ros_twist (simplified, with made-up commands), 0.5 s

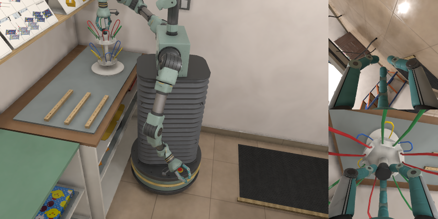R 442 -343 1072, 0 0 -100, 61 79 0, 33, tips 0 -24 146, 21 12 146, -22 13 146. L -88 396 394, -62 54 -57, 38 -43 -82, 24, tips 0 20 146, 17 -10 147, -17 -10 146. Base. Camera 198 1503 1781, -8 -80 -60, -100 7 5

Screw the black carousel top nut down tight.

right_twist: {linear: {x: 0.000, y: 0.001, z: 0.000}, angular: {x: 0.00, y: 0.01, z: -1.02}}
right_gripper: {position: 0.018}
right_thumb: {thumb_x: 0.000, thumb_y: 0.000, thumb_z: 0.000}
right_index: {index_x: 0.000, index_y: 0.000, index_z: 0.000}
right_middle: {middle_x: 0.000, middle_y: 0.000, middle_z: 0.000}
left_twist: {linear: {x: 0.000, y: 0.000, z: 0.000}, angular: {x: 0.00, y: 0.00, z: 0.00}}
left_gripper: {position: 0.024}
left_thumb: {thumb_x: 0.000, thumb_y: 0.000, thumb_z: 0.000}
left_index: {index_x: 0.000, index_y: 0.000, index_z: 0.000}
left_middle: {middle_x: 0.000, middle_y: 0.000, middle_z: 0.000}
cmd_vel: {linear: {x: 0.000, y: 0.000}, angular: {z: 0.000}}
